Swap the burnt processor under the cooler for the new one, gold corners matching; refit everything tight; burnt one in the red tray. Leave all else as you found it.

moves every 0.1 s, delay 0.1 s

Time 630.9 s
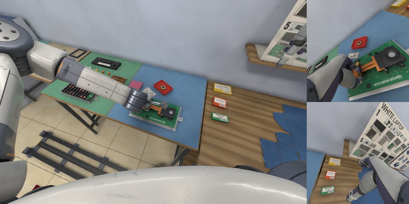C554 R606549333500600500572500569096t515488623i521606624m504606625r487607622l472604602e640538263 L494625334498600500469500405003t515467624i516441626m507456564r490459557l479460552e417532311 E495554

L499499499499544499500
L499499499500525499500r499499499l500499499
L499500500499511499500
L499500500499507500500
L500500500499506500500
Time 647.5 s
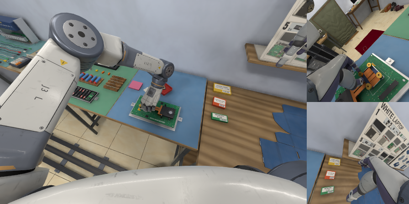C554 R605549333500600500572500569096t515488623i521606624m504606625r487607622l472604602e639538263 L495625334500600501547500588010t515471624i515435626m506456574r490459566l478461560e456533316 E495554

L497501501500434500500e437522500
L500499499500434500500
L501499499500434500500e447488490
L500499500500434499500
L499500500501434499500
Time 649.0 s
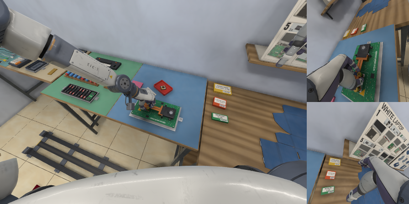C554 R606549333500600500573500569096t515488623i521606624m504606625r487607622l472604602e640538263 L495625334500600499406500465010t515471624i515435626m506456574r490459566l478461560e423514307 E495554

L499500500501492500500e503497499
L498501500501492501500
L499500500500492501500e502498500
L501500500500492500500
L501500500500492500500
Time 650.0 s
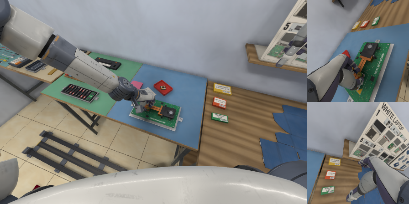C554 R606549333500600500572500569096t515488623i521606624m504606625r487607622l472604602e640538263 L494625334499600500419499441010t515471624i515435626m506456574r490459566l478461560e426512307 E495554

L501500500500465499500e496513505
L501500500500449500500e496524510
L499500499500442501500e503534515
L499501500500441501500e508545518
L500501500500439500500e508562519
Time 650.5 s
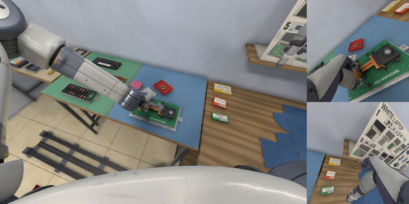C554 R606549333500600500572500569096t515488623i521606624m504606625r487607622l472604602e640538263 L494625334500600500476500403010t515471624i515435626m506456574r490459566l478461560e425520310 E495554

L500501500500437500500e516566517
L499501500500436501500
L500500500500435501500e539531509
L501500500501435501500e539522506
L502500500501437501500t500496500i500505500
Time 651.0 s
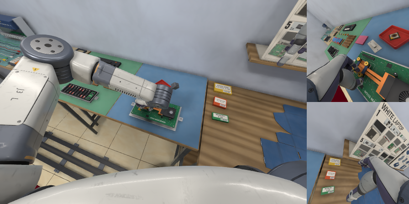C554 R606548333500600500573500569096t515488623i521606624m504606625r487607622l472604602e640537263 L494624334500600499574500433010t515471624i515435626m506456574r490459566l478461560e435543317 E495554

L501500501500457500500t500495500
L500501501500480500500i500506500
Lt500496500
Lt501496499i501504499m500500499
L500500500t501492497i501508497m500500497r500500498l501500498
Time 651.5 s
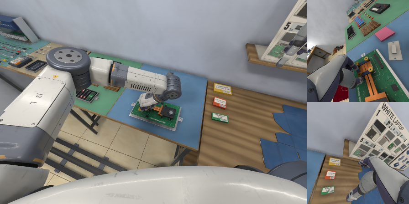C554 R606549333500600500572500569096t515488623i521606624m504606625r487607622l472604602e640538263 L494625334499600500597501476005t515468625i515440626m506456574r490459566l478461560e443551318 E495554

Lt502488496i502511496r500500497e501495501
Lm500500497l501499497e504490500
Li502511496m500500497r500500497e507484500
Re500502501 L500499500500502500500m500500497r500500497l501499498e507481500
L500500501500520500500t501488497m500500497l500500498e497482499
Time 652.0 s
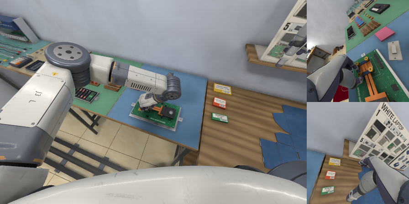C554 R606549333500600500573500569096t515488623i521606624m504606625r487607622l472604602e640538263 L494626334499600500597501476003t515467624i516441625m506456570r490459562l479460556e444549318 E495554

L500500501500544500500m500500497r500500497l500500498e482488499
L500499501500560500500
L500499500500565500500m500500497r500499497l500499498e468473494
L500500500500566500500e463469491
L500499500499565500500m500500497r500499498l500499498e458471487
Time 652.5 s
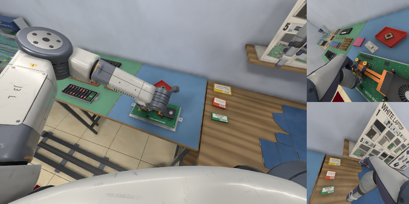C554 R606549333500600500572500569096t515488623i521606624m504606625r487607622l472604602e640538263 L494625335499600500549501413003t514467624i516442625m507456566r490459558l478459553e437539317 E495554

L500499500499565500500
L500500499500565499500e453481482
L500500499500563499500t502488496m500499499r500499499
L500500499500560500500e483473486
L500499500500548500500
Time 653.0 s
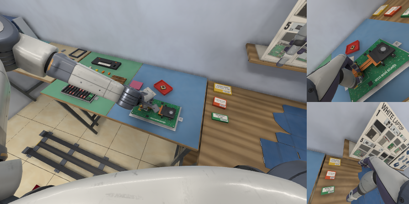C554 R606548333500600500572500569096t515488623i521606624m504606625r487607622l472604602e640538263 L495625334499600500445500416003t515465624i516440625m507455563r490458556l478459551e417527309 E495554

L500499500499530499500t502490497r500499499
L500499500499516499500
L500499500499510499500
L500499500500508500500
L500500500500508500500
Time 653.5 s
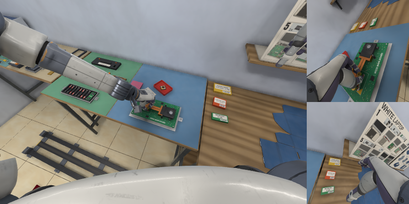C554 R606549333500600500573500569096t515488623i521606624m504606625r487607622l472604602e640538263 L494626334500600500415500447003t515465624i516440625m507455563r490457556l478459551e418519307 E495554

L501500500500508500500
L500499500500509500500
L500499500500509500500
L500499500500509500500
L500499500500509500500
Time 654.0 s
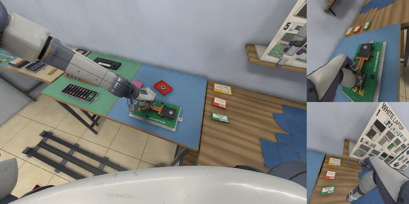C554 R606549333500600500573500569096t515488623i521606624m504606625r487607622l472604602e640538263 L494626334500600500408500460003t515466624i516440625m507455563r490457556l478459551e422515307 E495554

L501499500500509500500
L500500499500509500500e502499500
L500500499500509500500
L500500499499514500500e497505502
L501499499499533500500e496513505
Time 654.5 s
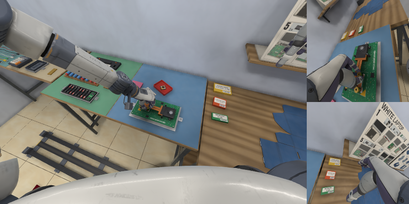C554 R606549333500600500572500569096t515488623i521606624m504606625r487607622l472604602e640538263 L494626334500600500403500475003t515466624i516440625m507455563r490457556l478459551e425514307 E495554

L501499499500552500500e490531510
L500500499500563500500e489548514
L498500500500565501500e499553516
L498500500500566501500e510558516
L499500500500566501500e525553515
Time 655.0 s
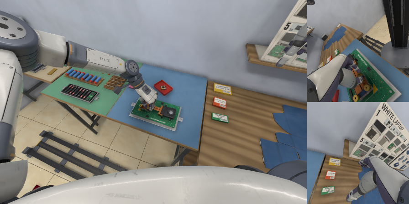C554 R606549333500600500572500569096t515488623i521606624m504606625r487607622l472604602e640538263 L495625334500600501421499562003t515467624i516441625m507455563r490457556l478459551e422530312 E495554

L498501500499565501500
L499500500499565501500
L499500500499565501500
L500500499499566501500e538515503
Re500500500 L499500499499566501500e522528501
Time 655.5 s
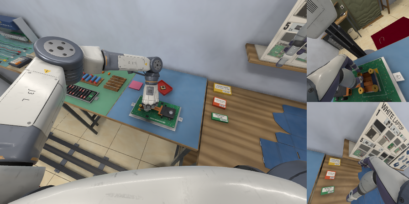C554 R605549333500600500573500569096t515488623i521606624m504606625r487607622l472604602e639538263 L494626334500600500521500598003t515466624i516441625m507455563r490457556l478459551e440545318 E495554

L499500500499559501500t501492498i501508498e508534499
L499500500500538500500t500497499i500502499
Lt500501500i500498500
Lt499503500i500496500
L500500500500500501500i500496500
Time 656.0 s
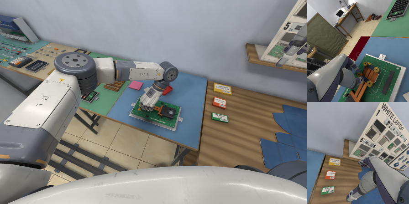C554 R606549333500600500572500569096t515488623i521606624m504606625r487607622l472604602e640538263 L494625334500600500577500563006t516469625i516439625m507455563r490457556l478459551e446555318 E495554

hold
Lt500501500
Lm500500503r500501502l500501503
Lt500501500m500501507r500502506
Lm500503506r500501504l501502504
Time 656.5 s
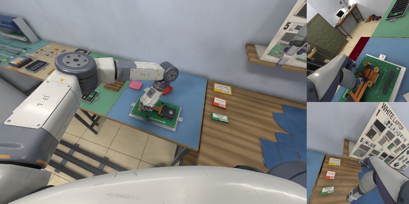C554 R606549333500600500572500569096t515488623i521606624m504606625r487607622l472604602e640538263 L494625334499600500578501563010t515470624i516436625m507455564r490458557l478459553e446555318 E495554

Lm500501506r500501506l501501504
Lm499499504r500501505l501501504
Lm499499503r500501504l500500503
Lm500500502
Li499499500m500500502r500500501l500500501e501494500
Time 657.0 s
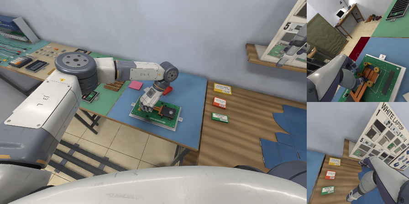C554 R606549333500600500572500569096t515488623i521606624m504606625r487607622l472604602e640538263 L494625334499600500577501563010t515471624i516436625m506456572r490460565l479461559e446555318 E495554

Le507481501
Lm500500501e511468499
L501500499e517464498
Le520464496
Le522466494
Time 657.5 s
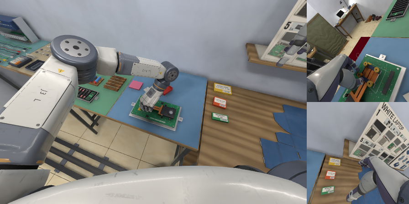C554 R606549333500600500572500569096t515488623i521606624m504606625r487607622l472604602e639538263 L494625334499600500577501563010t515471624i515435625m506456574r490460566l479461559e450545318 E495554

Le524468492
Le525470490
Le527473489
L500499501500485499500e505493498
L500500500500461499500e469520509
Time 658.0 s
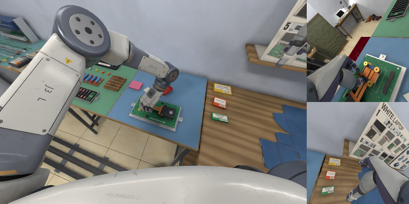C554 R606549333500600500572500569096t515488623i521606624m504606625r487607622l472604602e639538263 L494626334499600500577501564010t515471624i515435625m506456574r490460566l479461559e462530314 E495554

L499501501500441499500e439542515
L497501501500435500500e432545511
L497500501500434500500
L499500499500435500500
L501500499500435500500e447492491
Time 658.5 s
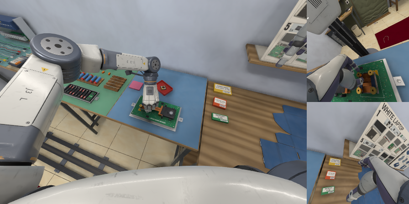C554 R606549333500600500572500569096t515488623i521606624m504606625r487607622l472604602e640538263 L494626334500600500489500599010t515471624i515435625m506456574r490460566l479461559e440543317 E495554

L501500500500434500500
L500499500501434500500
L499499500501434499500e460469482
L500499499501434499500
L502499498501435499500
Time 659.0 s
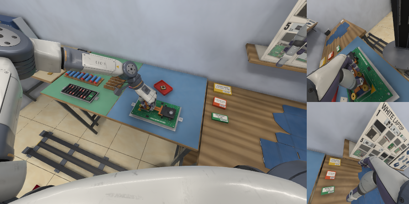C554 R606549333500600500572500569096t515488623i521606624m504606625r487607622l472604602e640538263 L494626334499600500410499544010t515471624i515435625m506456574r490460566l479461559e416535311 E495554

L502499499501448499500
L500499500501469500500
L499500500501485500500
L499500500500492500500
L499500500500493500500
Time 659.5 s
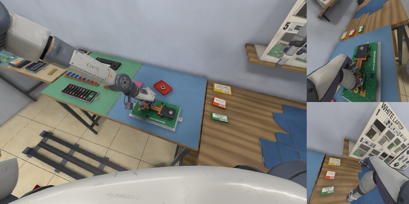C554 R606549333500600500573500569096t515488623i521606624m504606625r487607622l472604602e639538263 L494626334500600500404500471010t515471624i515435625m506456574r490460566l479461559e421516307 E495554

L501499500500493499500
L502499499500493500500
L500500500500493500500e504496499
L500501500501493501500e501497499
L499501500500492500500
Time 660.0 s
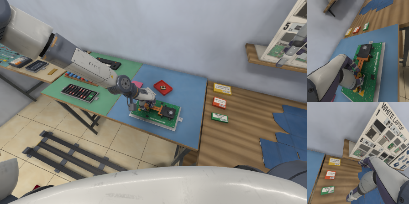C554 R606549333500600500573500569096t515488623i521606624m504606625r487607622l472604602e639538263 L494625334500600500408500460010t515471624i515435625m506456574r490460566l479461559e425513307 E495554

L499500499500492500500
L500500500500492500500
L500500500500492500500
L500500500500493500500
L500500500500493500500
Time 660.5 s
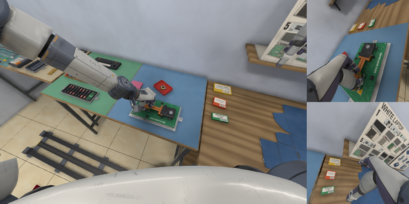C554 R606549333500600500572500569096t515488623i521606624m504606625r487607622l472604602e639538263 L494625334500600500415500448010t515471624i515435625m506456574r490460566l479461559e425513307 E495554

L500500500500492500500
L500500500500492500500
L501500500500482500500e500504502
L502500501500463500500e497513506
L501500500500448500500e497526511
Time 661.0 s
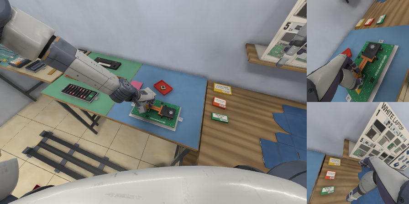C554 R606549333500600500572500569096t515488623i521606624m504606625r487607622l472604602e639538263 L494625334500600500428500430010t515471624i515435625m506456574r490460566l479461559e426513307 E495554

L499500500500442500500e503535515
L499501500500441501500e508546518
L500501500500439501500e509564519
L500501500500437501500e518566517
L499501500500435500500
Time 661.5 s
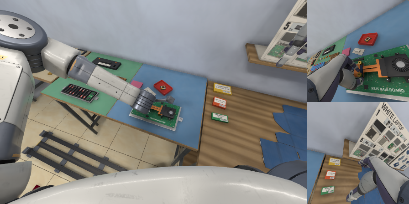C554 R606549333500600500572500569096t515488623i521606624m504606625r487607622l472604602e639538263 L494625334500600500519500402010t515471624i515435625m506456574r490460566l479461559e427531314 E495554

L500500500501435500500e539528508
Re500500500 L501500500501434501500
L502499501501438501500t500495500i501505500
L501499501500459501500
L500502500500482500500t500495500i501505500
